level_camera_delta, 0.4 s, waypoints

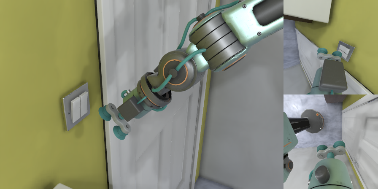R 303 172 725, -1 100 -1, -94 -1 33, 40. L -59 366 527, -69 71 15, -61 -68 41, 40. Camera 1566, 0 49 87, 100 0 0

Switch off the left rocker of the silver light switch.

R501500500 L490503506500500500500
